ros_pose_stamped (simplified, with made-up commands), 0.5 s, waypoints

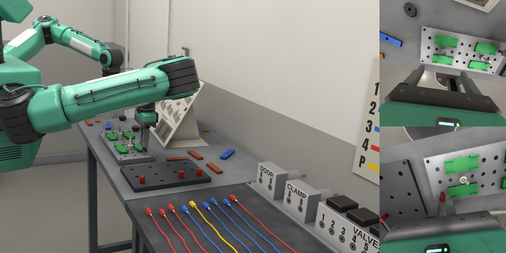R 524 -78 66, 0 0 -100, 21 98 0, 14. L 498 141 134, 0 0 -100, -20 -98 0, 92. Base. Camera -164 -1265 549, 57 77 -29, 81 -58 6
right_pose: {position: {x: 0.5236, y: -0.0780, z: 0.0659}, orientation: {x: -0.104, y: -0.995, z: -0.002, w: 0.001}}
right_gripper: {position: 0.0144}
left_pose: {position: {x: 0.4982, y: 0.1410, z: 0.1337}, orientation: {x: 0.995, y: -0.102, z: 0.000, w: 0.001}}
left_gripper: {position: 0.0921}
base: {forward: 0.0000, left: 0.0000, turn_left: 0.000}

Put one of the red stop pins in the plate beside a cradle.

right_pose: {position: {x: 0.5245, y: -0.0799, z: 0.0545}, orientation: {x: -0.104, y: -0.995, z: -0.002, w: 0.001}}
right_gripper: {position: 0.0071}
left_pose: {position: {x: 0.4982, y: 0.1408, z: 0.1337}, orientation: {x: 0.995, y: -0.102, z: 0.000, w: 0.001}}
